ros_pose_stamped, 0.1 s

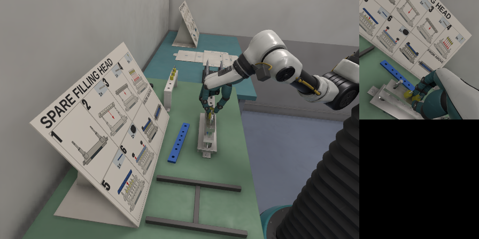R 511 -310 114, 2 -4 -100, 87 -50 4, 5, tips 14 36 124, 23 57 125, 6 55 126, -10 43 56, -22 42 51. Base. Camera 834 154 470, -34 -73 -59, -92 38 6
pose: {position: {x: 0.5106, y: -0.3102, z: 0.1142}, orientation: {x: 0.866, y: 0.500, z: -0.001, w: 0.022}}
gripper: {position: 0.0055}
thumb: {thumb_x: 0.0145, thumb_y: 0.0355, thumb_z: 0.1243}
index: {index_x: 0.0233, index_y: 0.0566, index_z: 0.1249}
middle: {middle_x: 0.0059, middle_y: 0.0555, middle_z: 0.1259}
ring: {ring_x: -0.0099, ring_y: 0.0427, ring_z: 0.0557}
little: {little_x: -0.0220, little_y: 0.0418, little_z: 0.0510}
base: {forward: 0.0000, left: 0.0000, turn_left: 0.000}

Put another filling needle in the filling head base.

pose: {position: {x: 0.5103, y: -0.3095, z: 0.1095}, orientation: {x: 0.866, y: 0.500, z: -0.003, w: 0.021}}
gripper: {position: 0.0000}
thumb: {thumb_x: 0.0142, thumb_y: 0.0471, thumb_z: 0.1204}
index: {index_x: 0.0219, index_y: 0.0501, index_z: 0.1224}
middle: {middle_x: 0.0057, middle_y: 0.0497, middle_z: 0.1234}
ring: {ring_x: -0.0100, ring_y: 0.0429, ring_z: 0.0554}
little: {little_x: -0.0216, little_y: 0.0418, little_z: 0.0510}
base: {forward: 0.0000, left: -0.0001, turn_left: 0.000}
